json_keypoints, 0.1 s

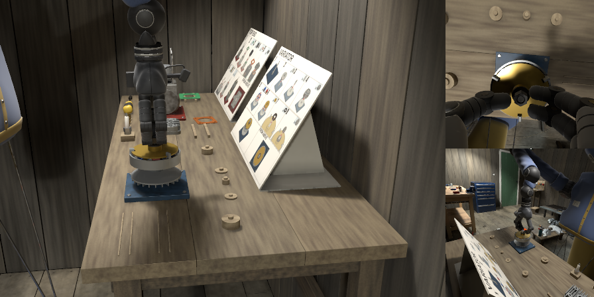R 584 -64 116, 1 1 -100, 26 -97 -1, 24, tips 0 -24 158, 15 23 160, -15 23 159. Base. Camera 827 -1050 456, -9 94 -34, 100 9 0
{"arm": {"points": [583.0, -64.4, 235.9, 578.0, -42.1, 116.0, 589.4, -85.0, 115.7], "thumb": [0.0, -24.0, 158.4], "index": [15.2, 22.7, 159.8], "middle": [-15.2, 22.9, 159.5]}, "base": [0.0, 0.0, 0.000]}

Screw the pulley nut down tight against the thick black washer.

{"arm": {"points": [581.5, -64.4, 235.7, 570.9, -49.5, 115.7, 594.5, -77.5, 115.8], "thumb": [0.0, -18.5, 158.4], "index": [15.2, 18.7, 159.8], "middle": [-15.2, 19.4, 159.5]}}
